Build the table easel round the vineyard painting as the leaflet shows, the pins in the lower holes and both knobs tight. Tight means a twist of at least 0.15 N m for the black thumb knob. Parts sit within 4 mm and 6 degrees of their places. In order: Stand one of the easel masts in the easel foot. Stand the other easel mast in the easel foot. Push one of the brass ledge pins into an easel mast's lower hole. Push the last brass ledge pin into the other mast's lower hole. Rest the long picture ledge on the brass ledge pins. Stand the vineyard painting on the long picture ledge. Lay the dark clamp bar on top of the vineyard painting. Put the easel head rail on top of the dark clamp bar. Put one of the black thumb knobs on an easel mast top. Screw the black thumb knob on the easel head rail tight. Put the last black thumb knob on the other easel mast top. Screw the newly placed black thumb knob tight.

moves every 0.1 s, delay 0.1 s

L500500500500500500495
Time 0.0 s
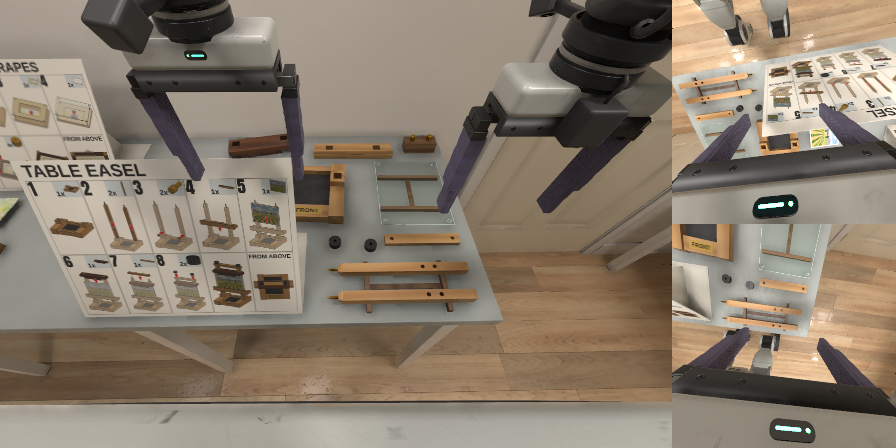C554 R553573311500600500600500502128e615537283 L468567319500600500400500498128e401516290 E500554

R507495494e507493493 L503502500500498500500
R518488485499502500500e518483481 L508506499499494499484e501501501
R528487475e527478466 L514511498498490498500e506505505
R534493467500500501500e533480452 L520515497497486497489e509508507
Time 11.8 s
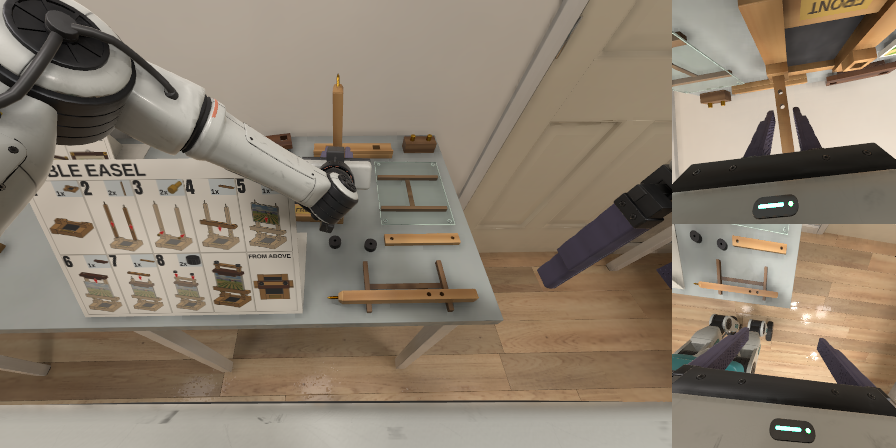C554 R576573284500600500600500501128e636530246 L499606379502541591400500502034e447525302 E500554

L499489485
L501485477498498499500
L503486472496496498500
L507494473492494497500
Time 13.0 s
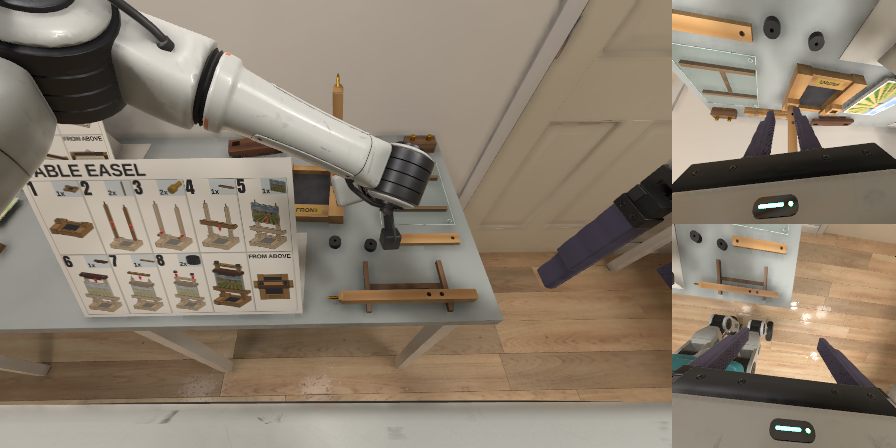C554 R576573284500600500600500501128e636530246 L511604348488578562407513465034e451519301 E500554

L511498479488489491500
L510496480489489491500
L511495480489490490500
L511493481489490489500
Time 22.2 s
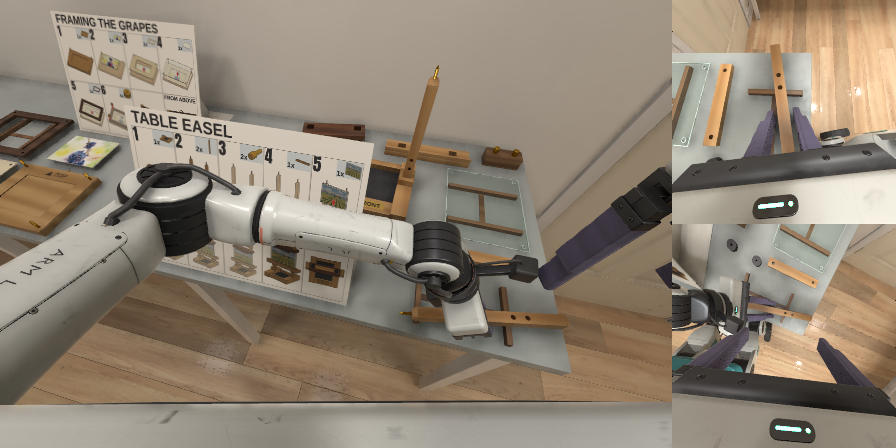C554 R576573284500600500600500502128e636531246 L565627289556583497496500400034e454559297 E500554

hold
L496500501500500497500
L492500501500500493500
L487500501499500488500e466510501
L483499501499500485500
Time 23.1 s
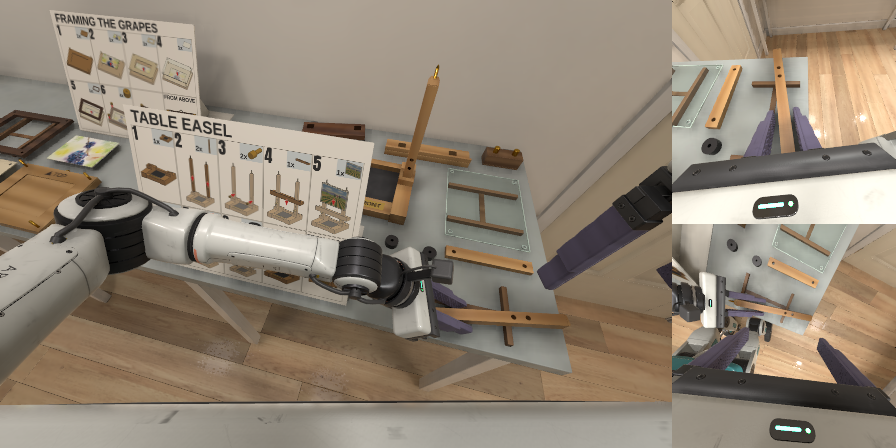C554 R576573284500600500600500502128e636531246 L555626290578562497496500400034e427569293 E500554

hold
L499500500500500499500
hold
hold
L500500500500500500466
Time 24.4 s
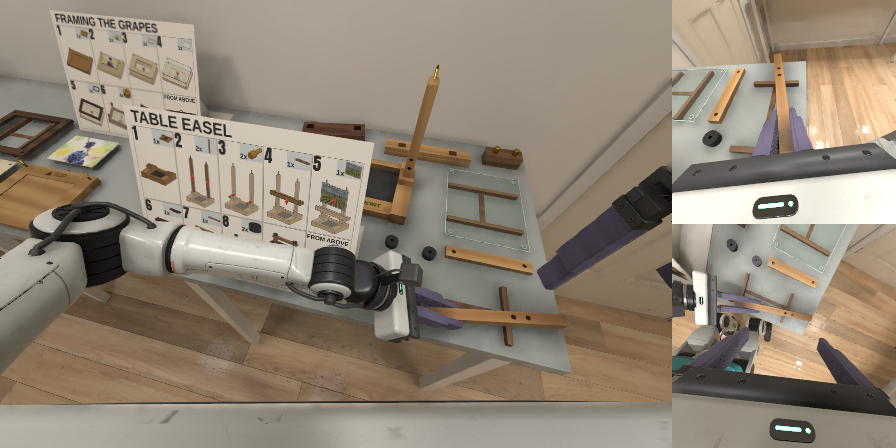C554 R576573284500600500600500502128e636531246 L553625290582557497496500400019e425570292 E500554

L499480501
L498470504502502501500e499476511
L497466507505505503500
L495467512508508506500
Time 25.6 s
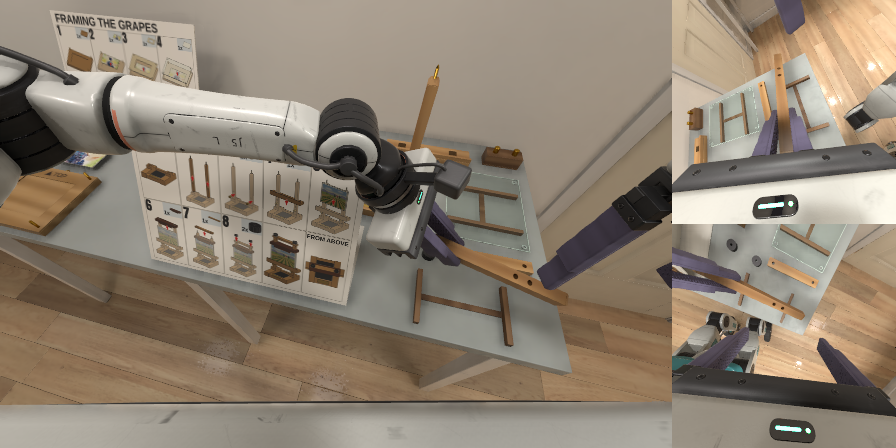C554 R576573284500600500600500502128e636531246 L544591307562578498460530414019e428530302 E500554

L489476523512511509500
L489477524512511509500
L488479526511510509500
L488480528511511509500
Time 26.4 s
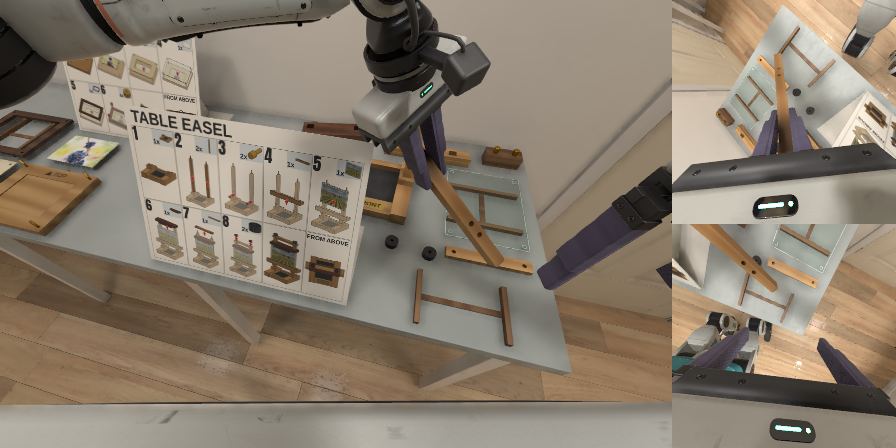C554 R576573284500600500600500502128e636531246 L533573330538592509425536445019e437515300 E500554

L486486531511512510500
L486488531511512510500
L486489532511511509500
L485490532511511508500
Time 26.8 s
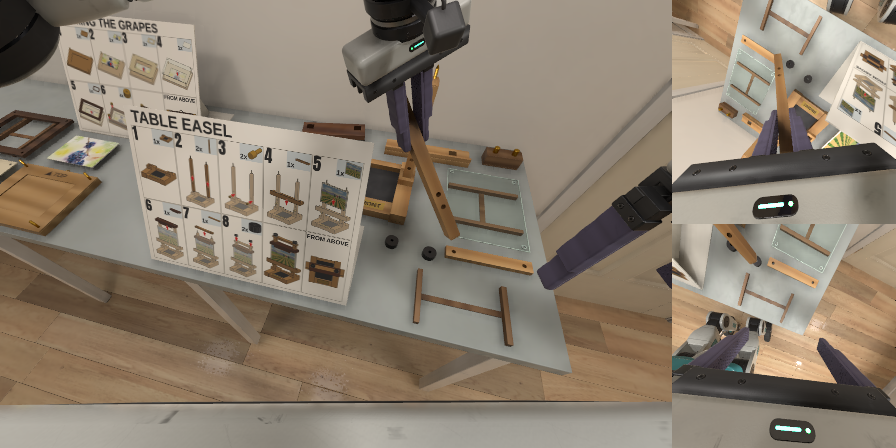C554 R576573284500600500600500502128e636531246 L527567343527595518411531466019e442511299 E500554

L485492532512512508500
L486493532512512508500
L486495532512512508500
L486497531512512507500
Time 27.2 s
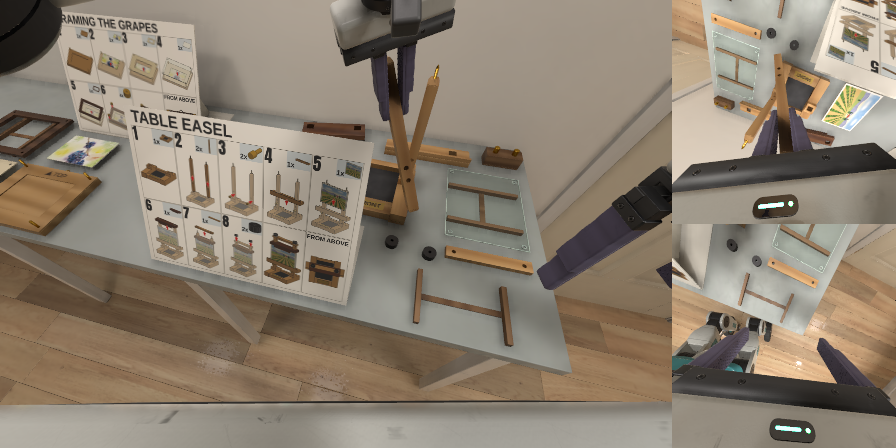C554 R576573284500600500600500502128e636531246 L520564357519594530404523487019e444510299 E500554

L486498531512512507500
L485499532512512507500
L486500532512512507500
L486500532512512506500
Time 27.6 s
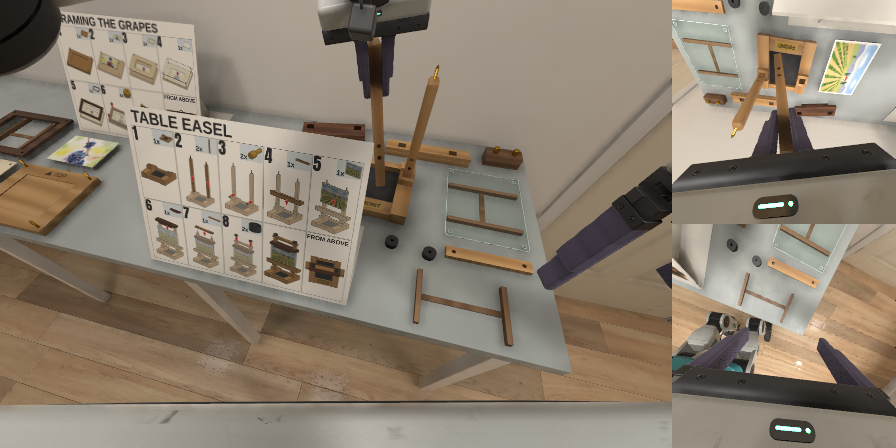C554 R576573284500600500600500502128e636531246 L514563371515589543401513509019e442511299 E500554

L486500531512512506500
L489499525510510505500
L493499517507507504500
L496500509504503502500
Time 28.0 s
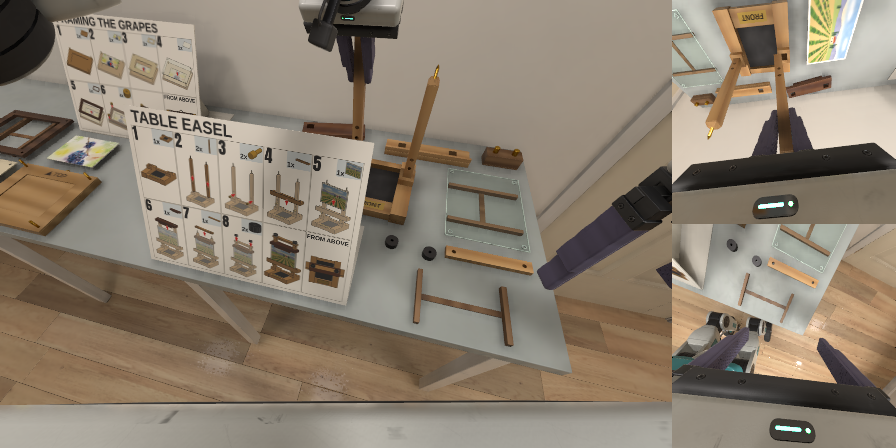C554 R576573284500600500600500502128e636531246 L508563383516582555404500527019e439512300 E500554

hold
hold
hold
L501502499
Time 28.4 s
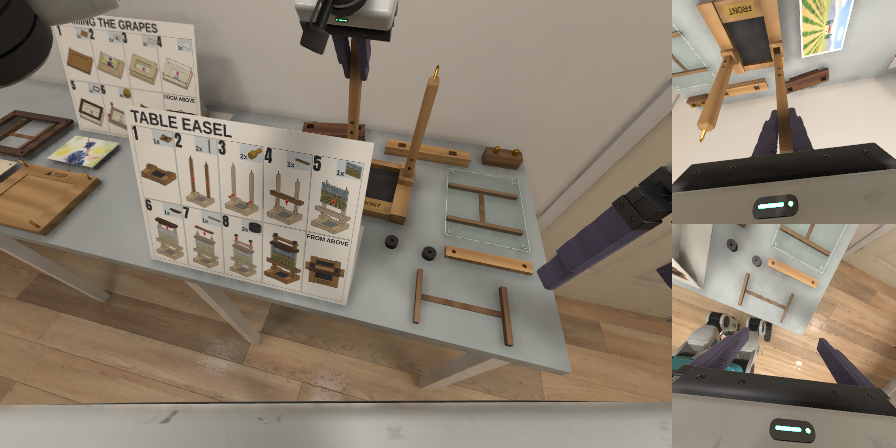C554 R576573284500600500600500502128e636531246 L508563384516582555404500527019e439513300 E500554

L501506498
L501510498499500500500
L500511499e500501500
L500511500
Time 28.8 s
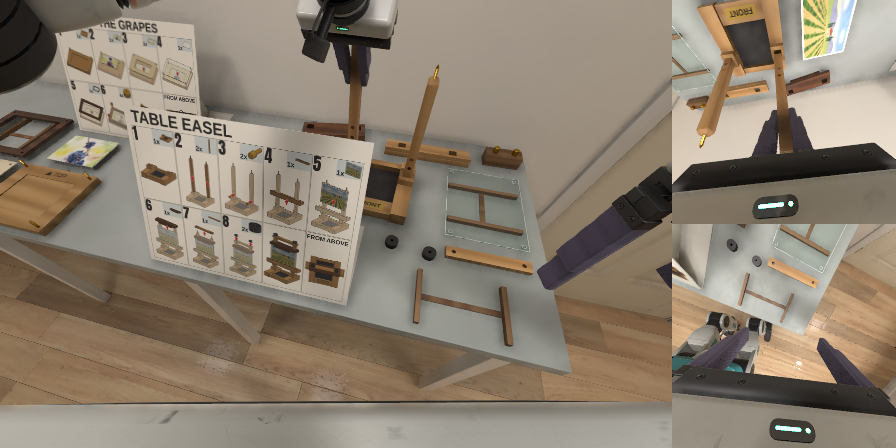C554 R576573284500600500600500502128e636531246 L508567383516582555404500527019e439513300 E500554

L500510500
L500509499
L500506500
L501503500
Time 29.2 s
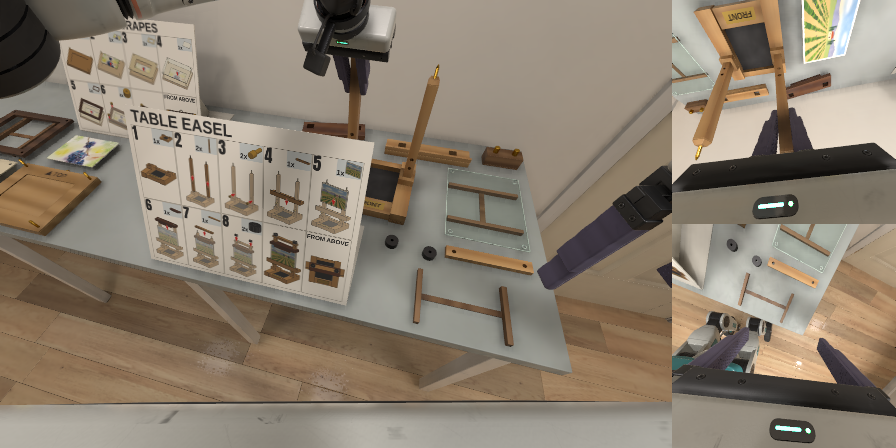C554 R576572284500600500600500502128e636530246 L508571383515582555404499528019e438514300 E500554

hold
hold
hold
L500504500
L500509500
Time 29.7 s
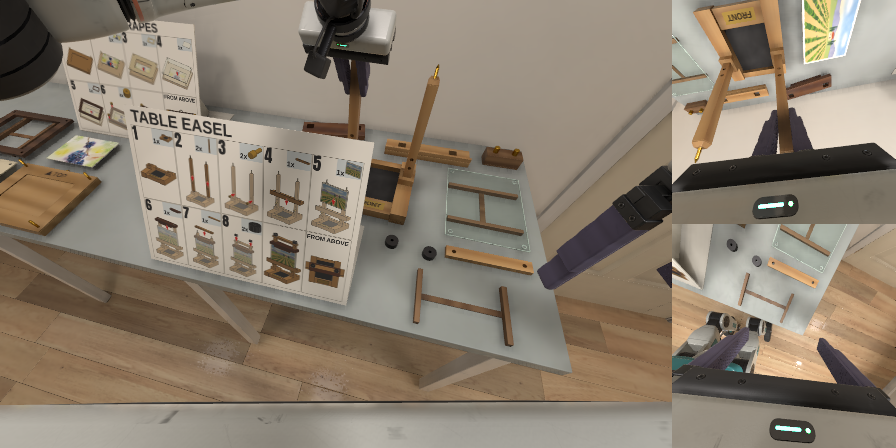C554 R576572284500600500600500502128e636531246 L508571383515582555404499528019e438515300 E500554

L500516500
L501519500
L501517500
L501511500
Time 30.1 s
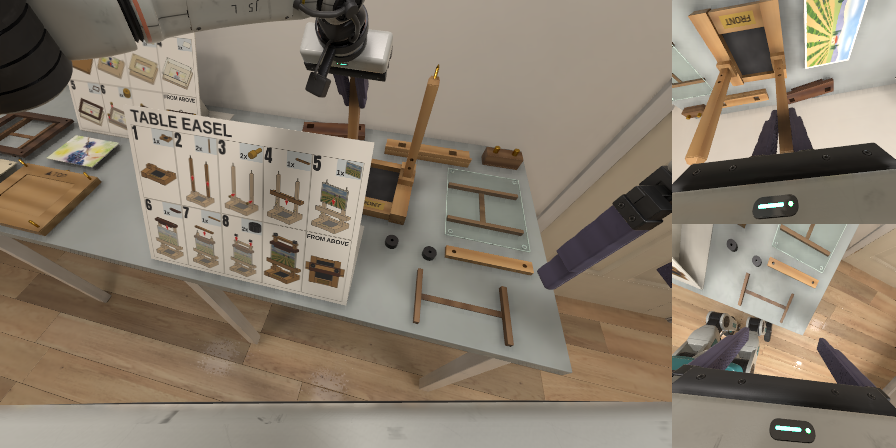C554 R576572284500600500600500502128e636530246 L508578383515582555404499527019e438518301 E500554

L500506500
hold
hold
L501504500500500500515
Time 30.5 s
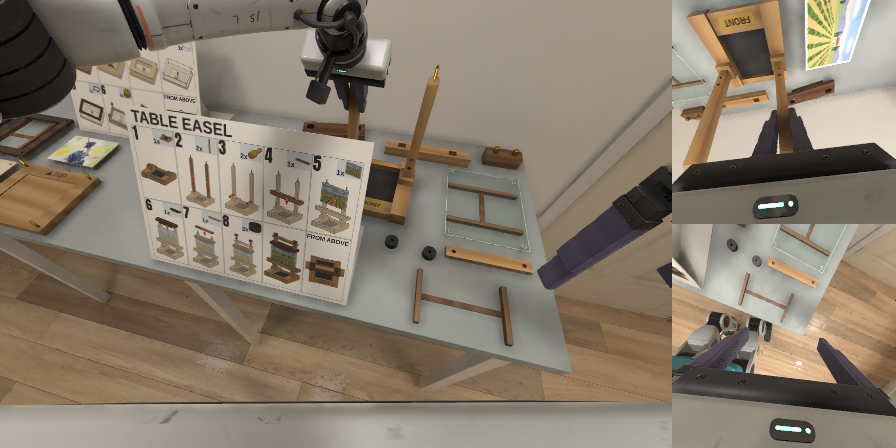C554 R576572284500600500600500502128e636531246 L508579384515582555404499527019e438518301 E500554

hold
hold
hold
R500500500
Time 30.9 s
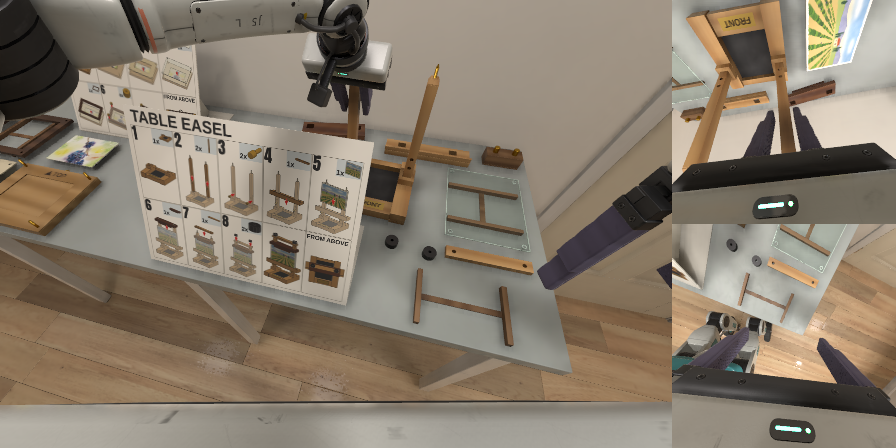C554 R576572284500600500600500502128e636530246 L508580383515582555404499528034e438519301 E500554

hold
hold
R501502505500503502497 L499492498
R503503510499507504490 L497483493
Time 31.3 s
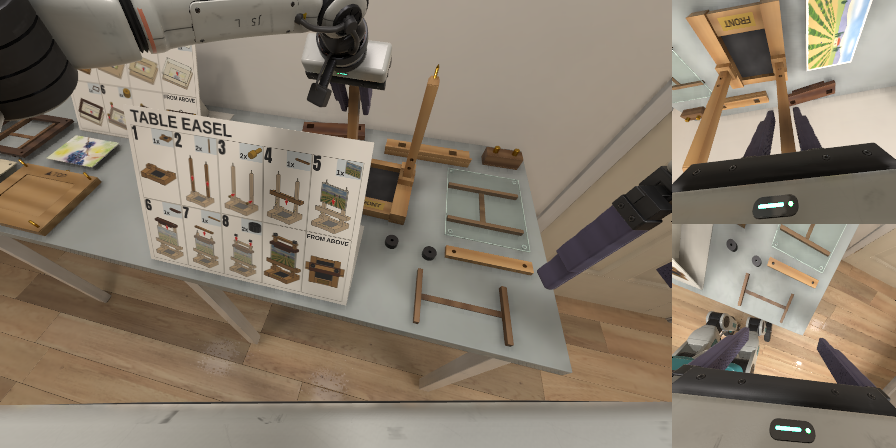C554 R577573286498600500600502499128e636531246 L508578383515582555404499527034e438518301 E500554

R505505516499511507500 L493474487499500500500
R506507521499514509483 L488470481498500500500
R507507523499515510500 L481471473497501501500
R506507523499515510493 L474475468496501502500
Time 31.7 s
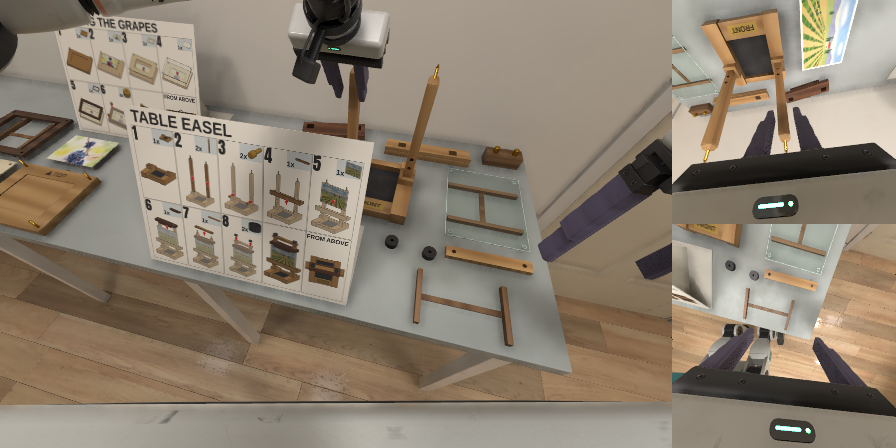C554 R579576295484599499596515478104e637532242 L501566373515584553404499528034e429510298 E500554

R506507523499515509500 L470478465495501503500
R507507524499516509493 L470479464494501503500
R507507524499516509500 L469480464494501503500
R507506524499515509493 L468480464494501503500
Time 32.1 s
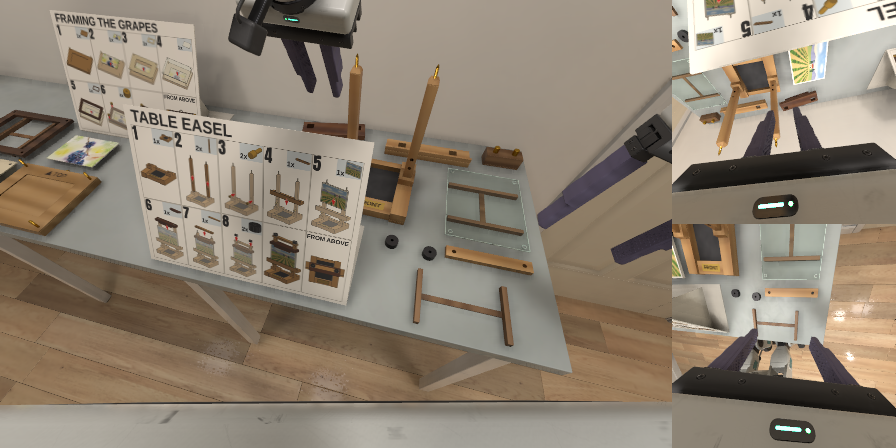C554 R581579304472596501587526458097e637533240 L490557359513587548404498530034e415503292 E500554

R506506524500515509500 L466483464492500503500
R507506524500515509493 L465487465491500503500
R507507525499516510500 L463492465489501503500e473495483
R507507525499516510494 L462496464488501503500e474497483
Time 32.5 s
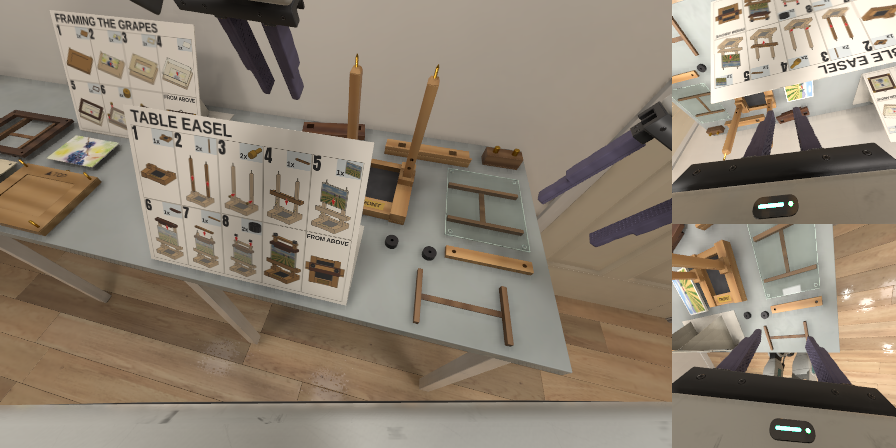C554 R584582315459591507571536439083e637534240 L475551344510592537405498531034e402500284 E500554

R507506525499515509500 L461499464487501503500e475501483
R507506525499515509493 L461501464486501503500
R508506525499516509500 L462504462487500503500
R508506525499516510493 L464505460488500503500
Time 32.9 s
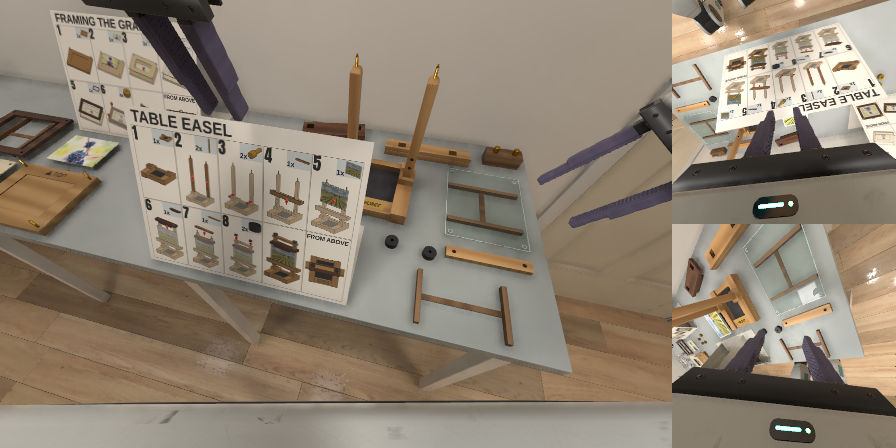C554 R588584327448584517546544423063e637535242 L457552325507598518405501532034e391502276 E500554

R508506525500515510500 L467507458490499503500
R508506526500515509493 L470509457491498504500e478505479
R508506525499516509500 L471510456491498504500
R508506525499516510493 L473510457491498503500
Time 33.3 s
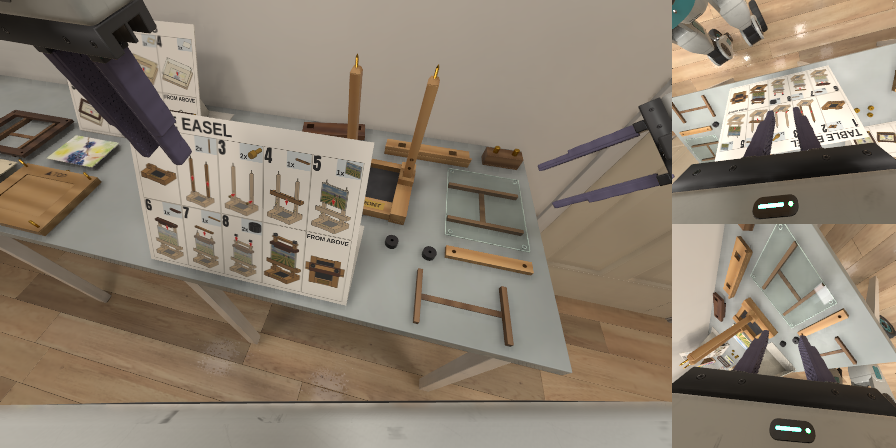C554 R591587337442577527523547415056e636536244 L446555309503600507404500530034e381505267 E500554

R509506526499515510500 L479509465493498502500
R509506526499515509495 L485506475495499502500
R510506526499516509500 L492503487
R510506526499516509495
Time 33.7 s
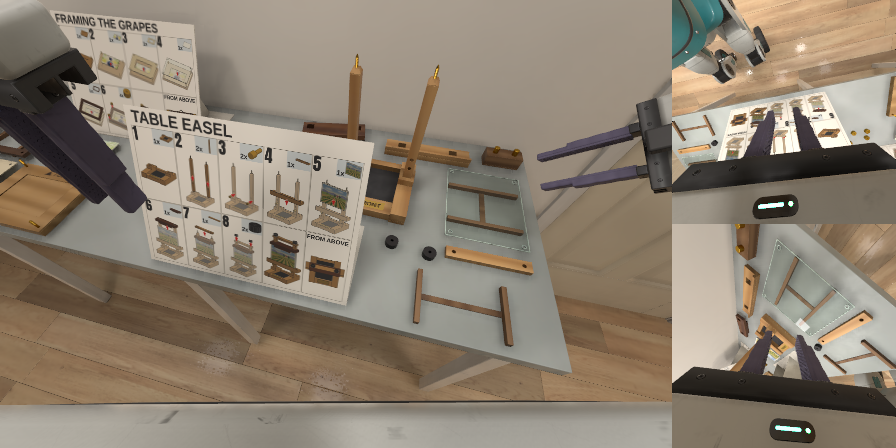C554 R594590348439569539496547412044e636538247 L439557298501600501404500528034e376509261 E500554

R510506525499516510500e499501507
R509506526499516510497
R510505526499516509500
R510506525499515509500
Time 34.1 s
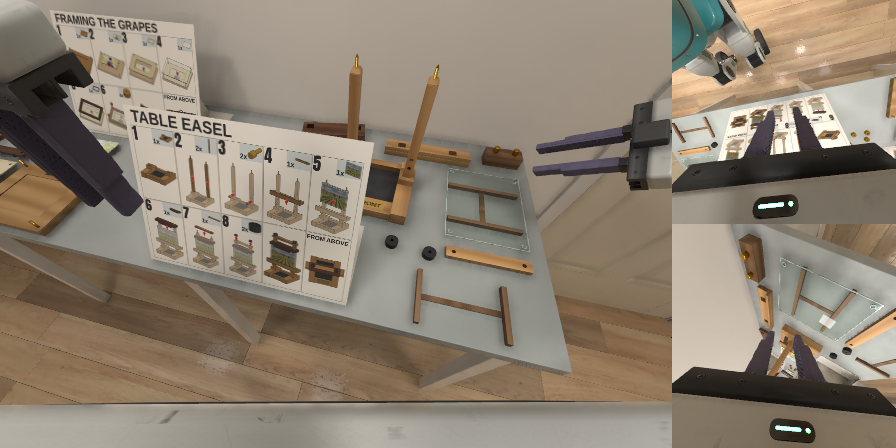C554 R599592359440561552468542415036e635540250 L439557298500600500404500528034e376509261 E500554

R511506526499515510500
R511507525499516510496
R510506525499516509500
R511505525499516509500
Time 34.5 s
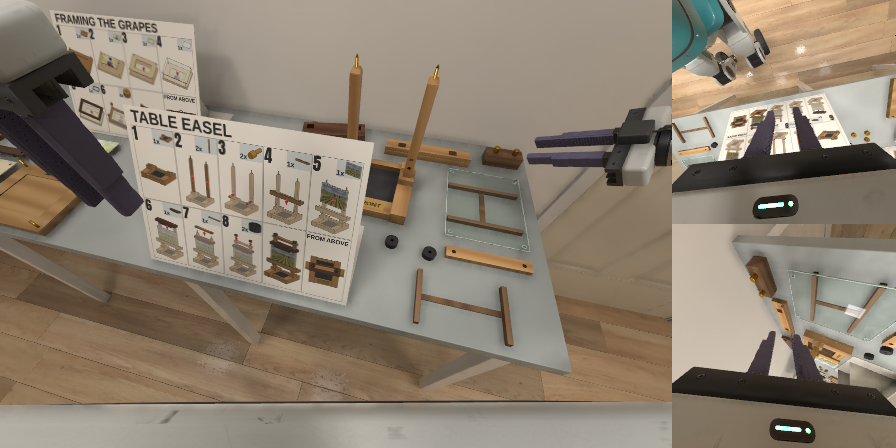C554 R603595372446553566441532426032e633543254 L439557298500600500404500528034e376509261 E500554

R511506526499515509500
R511507525499515509500
R511507525499516510500
R512506525499516510500
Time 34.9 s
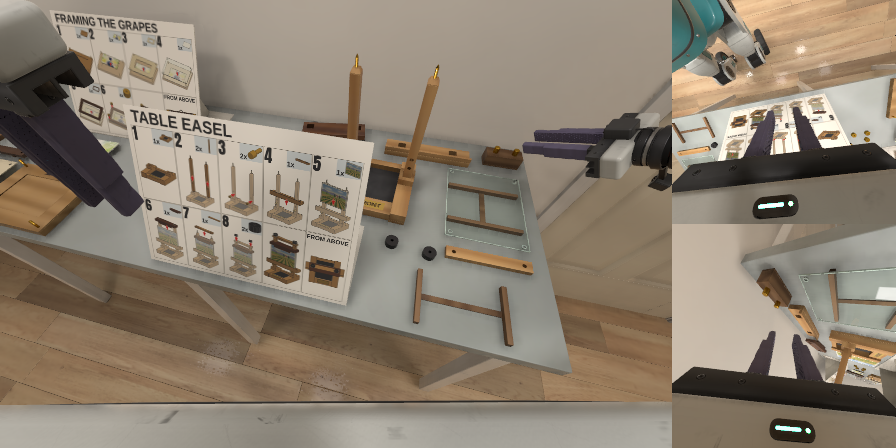C554 R608598383455547576422520441032e630547259 L439557298500600500404500528034e376509261 E500554

R512506525499516509500
R512507525499516509500
R512507524499516510500
R511507523499515509500
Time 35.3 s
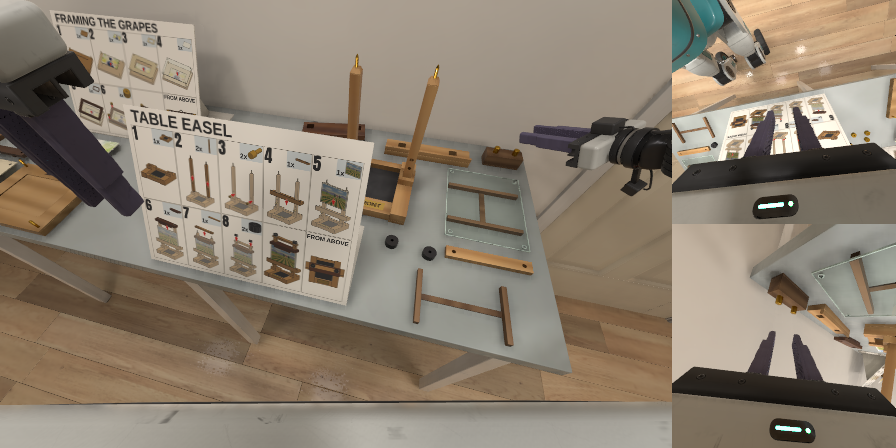C554 R613600393466543583409508459032e627550265 L439557298500600500404500528034e376509261 E500554

R509506519499512507500
R507503514499509505500
R504501507
hold
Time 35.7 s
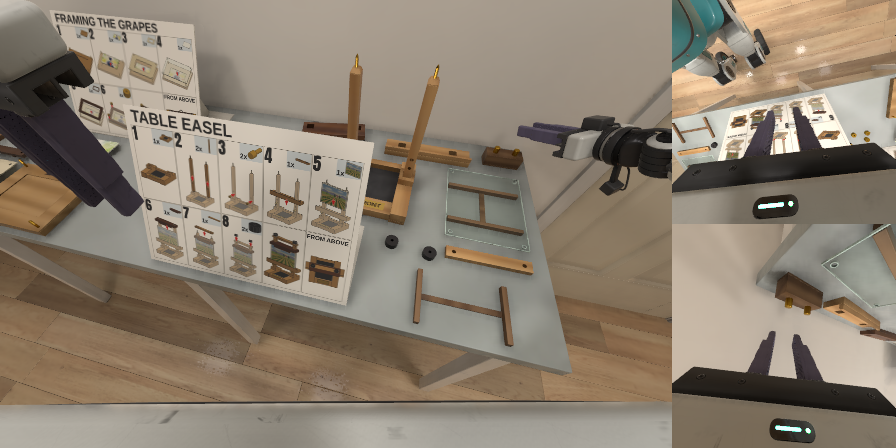C554 R616602399474542587404500471032e623551269 L439557298500600500404500528034e376509261 E500554

R500500500500500500500
hold
R500501500
R500508499
R500515499
R500521499
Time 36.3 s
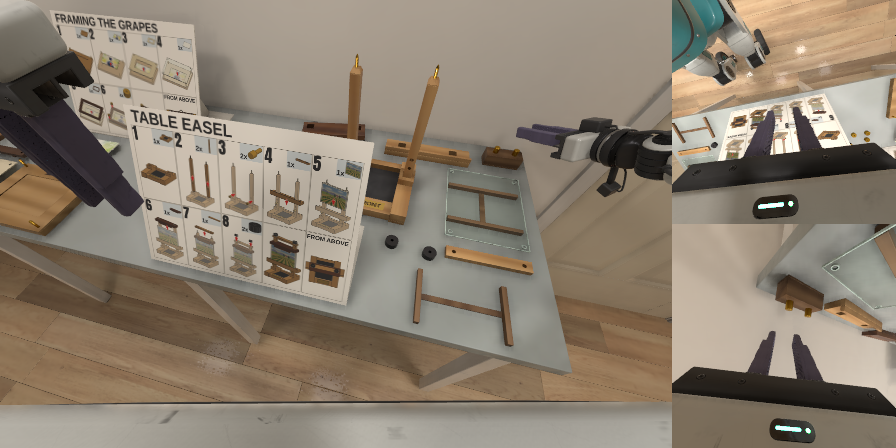C554 R616607399474542587404500471032e623554270 L439557298500600500404500528034e376509261 E500554

R499523499
R499523499
R500520499
R500514500
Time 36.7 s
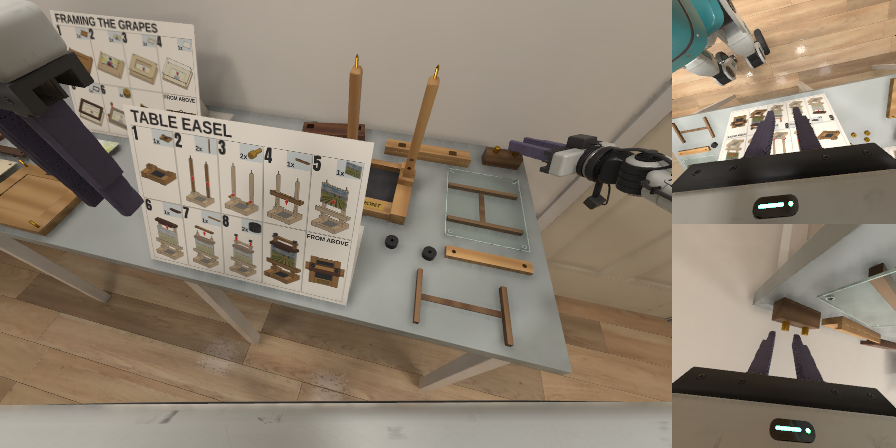C554 R615615398474542587404500471032e619560271 L439557298500600500404500528034e376509261 E500554

R500509500500499500500
R501505500
R500502500500500500500
hold
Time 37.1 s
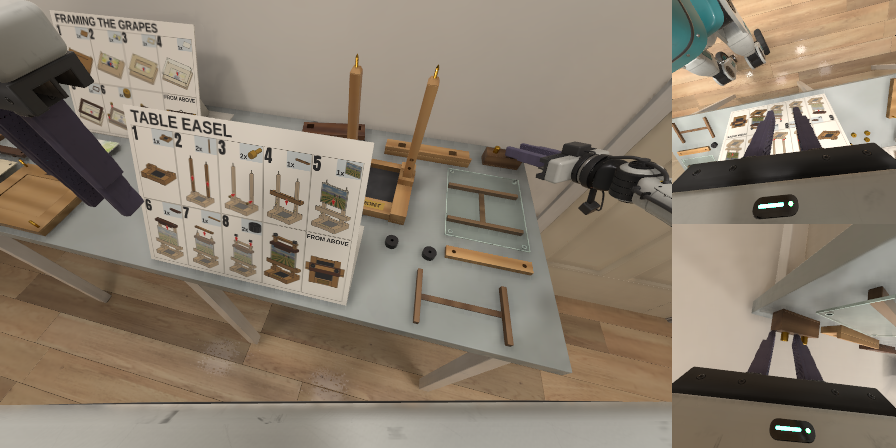C554 R615618398473542587405500470032e618562272 L439557298500600500404500528034e376509261 E500554

hold
R500500500500500500468
hold
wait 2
R500500500
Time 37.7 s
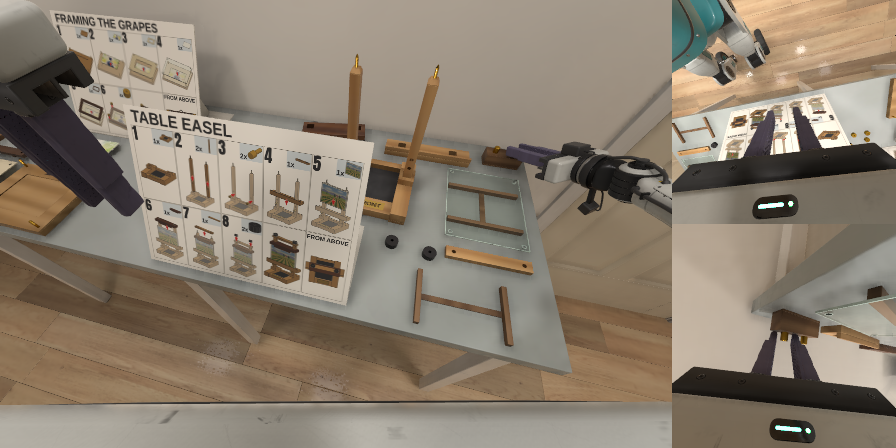C554 R616618398473542587405500470013e618562272 L439557298500600500404500528034e376509261 E500554

hold
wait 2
R500493500
R500485500
R501475500
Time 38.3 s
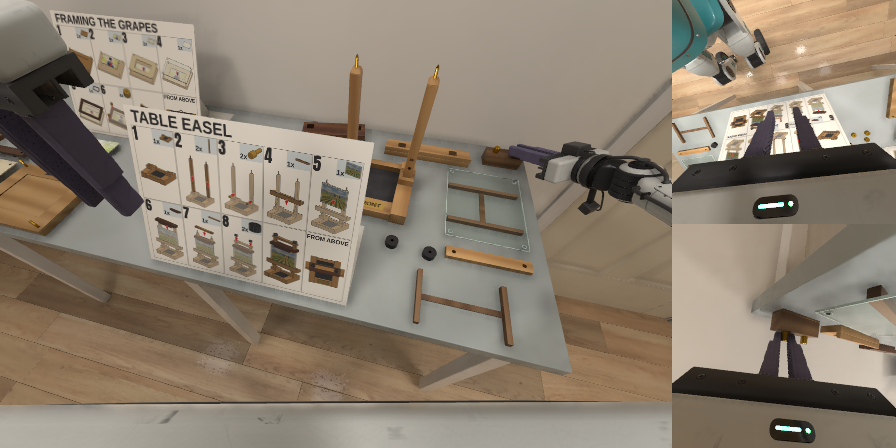C554 R615615398473542587405500470013e619560271 L439557298500600500404500528034e376509261 E500554

R499470499
R491472493502498498500
R481478487505495495500
R470486479508492492500
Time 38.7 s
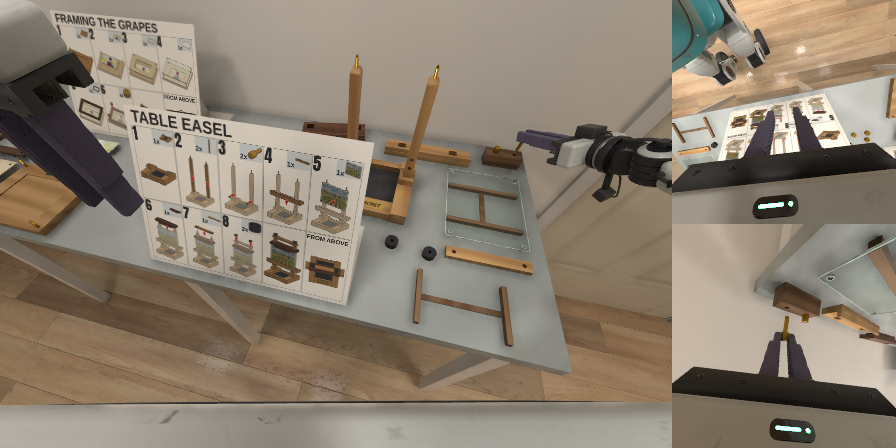C554 R612603395472540587406505468013e626553265 L439557298500600500404500528034e376509261 E500554

R462492473510491489500
R459493470511490489500
R458493470511489489500
R458493471511489489500
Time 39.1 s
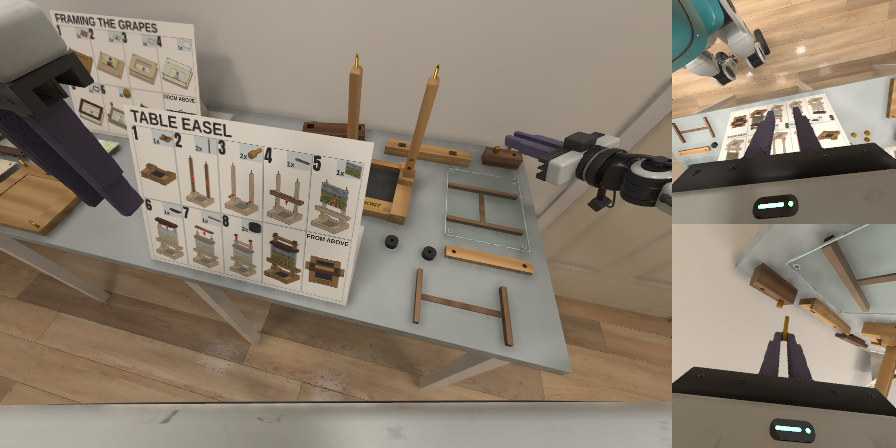C554 R597600384467533588412523458013e631556252 L439557298500600500404500528034e376509261 E500554

R458493472510489489500
R461494473510489488500
R463495475510489488500
R465496477510489489500
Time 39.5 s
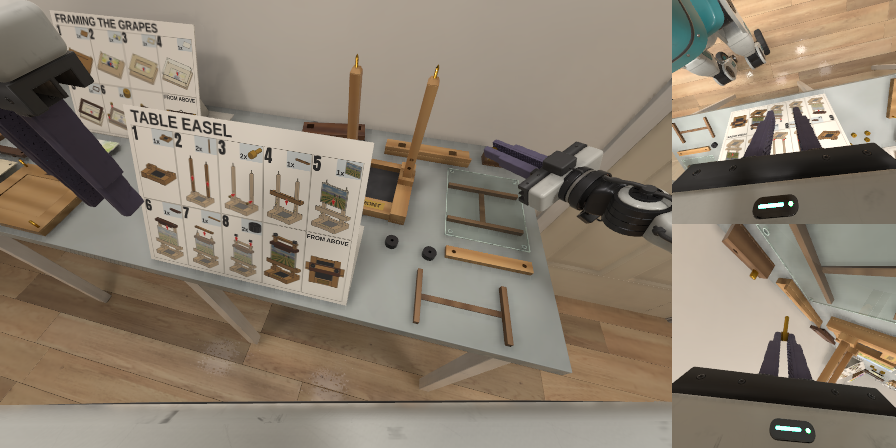C554 R578597370457525587428548450013e632560244 L439557298500600500404500528034e376509261 E500554

R467496479509489489500
R469496481509489489500
R471497483509488489500
R473498484508488489500
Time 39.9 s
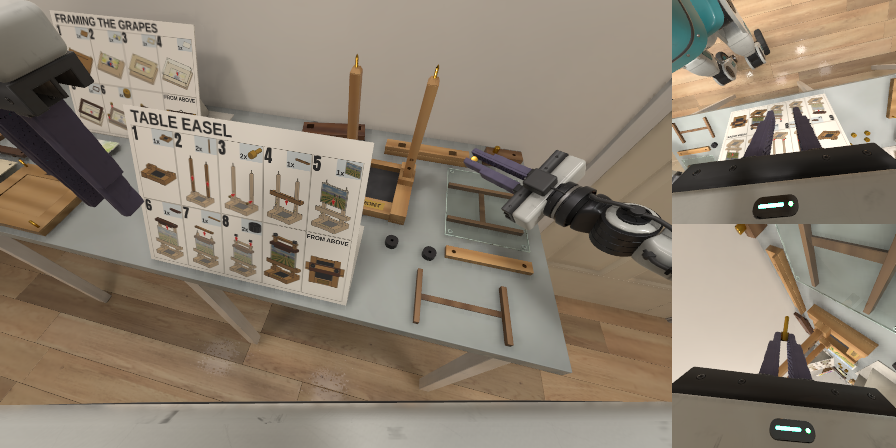C554 R564596362447521582446566448013e631565240 L439557298500600500404500528034e376509261 E500554

R475498486508488488500
R477498488508488488500e500497504
R479499490507488489500e501496506
R479500491507488488500e500497508
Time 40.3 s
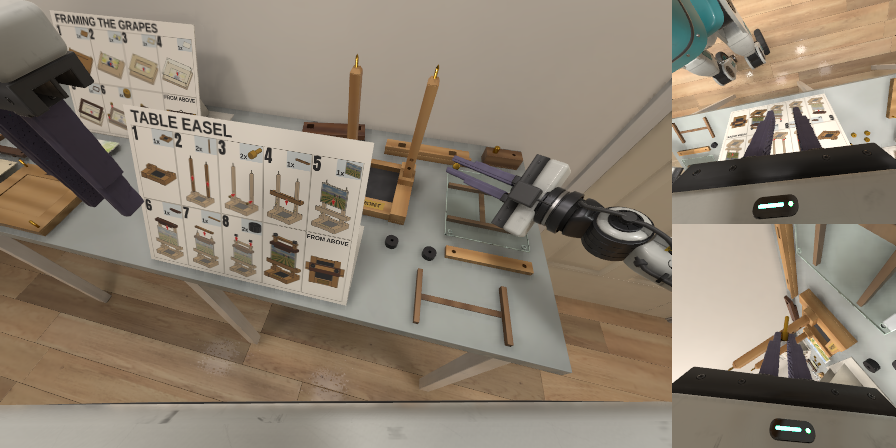C554 R555595356438522575465578448013e631565241 L439558298500600500404500528034e376509261 E500554

R478501493507488487500e499498510
R475502496507489487500e498496515
R472505499507490487500
R469507502507491487500
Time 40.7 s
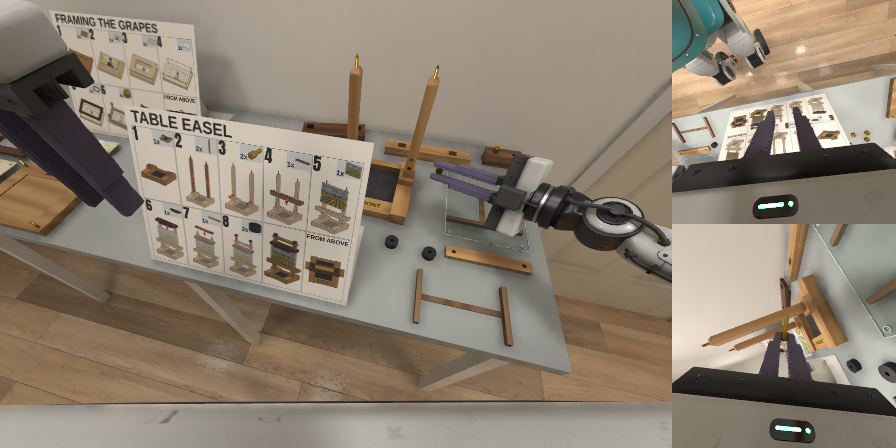C554 R543597354430528566493589455013e630563247 L439558298500600500404500528034e376509261 E500554

R467509505507492487500
R470509506506494488500
R475507507505496490500
R478507507505496491500
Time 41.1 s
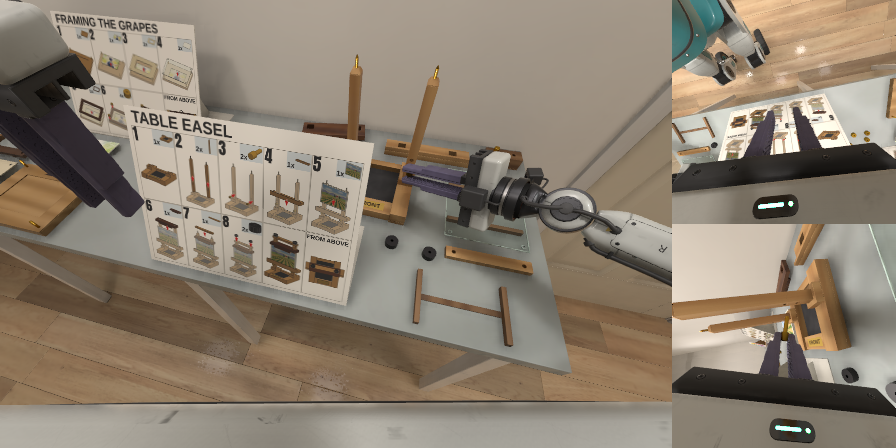C554 R531600356429533562511592463013e626559260 L439558298500600500404500528034e376509261 E500554

R472510508505496489500
R463513513507496487500
R458515519508497485500
R456516520509496484500
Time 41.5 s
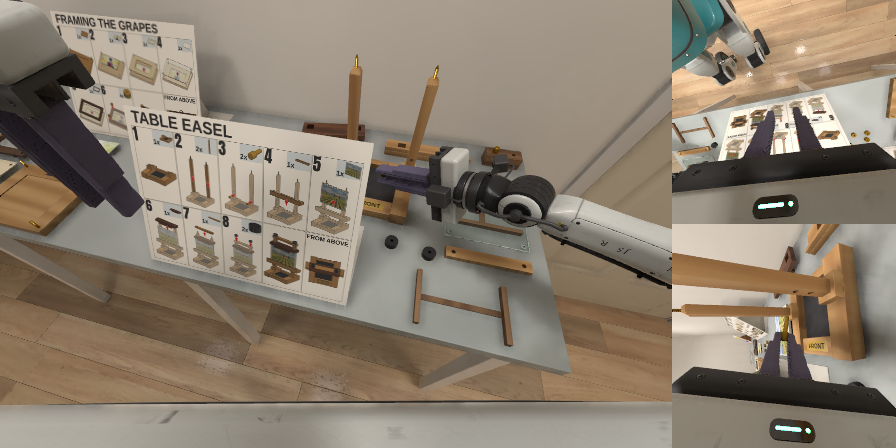C554 R514605361432541561532591475013e615570270 L439558298500600500404500528034e376509261 E500554

R461514517508497486500
R470511512506497489500
R482507507504498493500
R493503503
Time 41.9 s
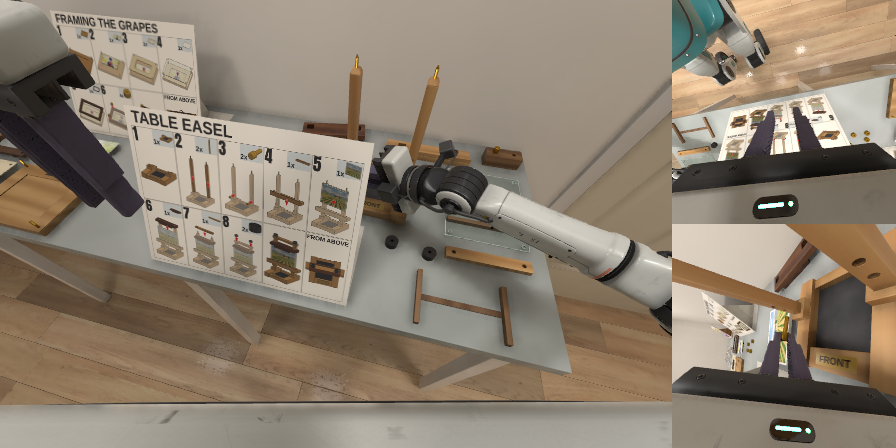C554 R501610367436546562548587485013e602576277 L439558298500600500404500528034e376509261 E500554

hold
hold
R501499502500500499500
R502499505
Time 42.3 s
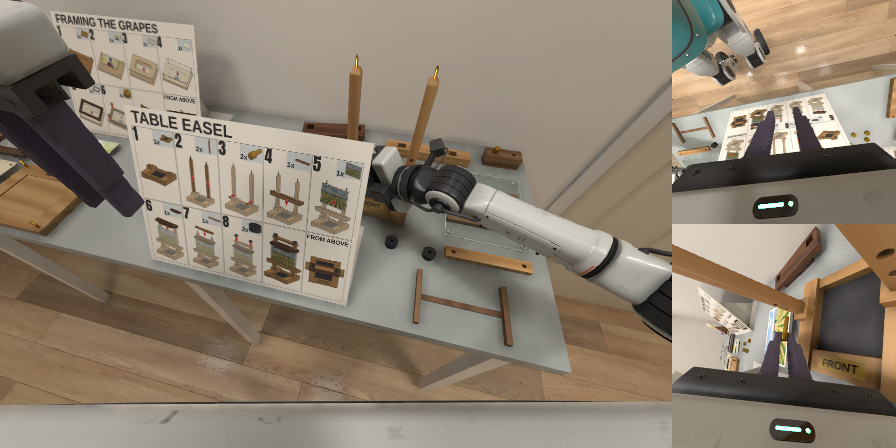C554 R501610368437546562549586486013e602576278 L439558298500600500404500528034e376509261 E500554

R503499507
R503500508501501500500
R503500508
R502500507
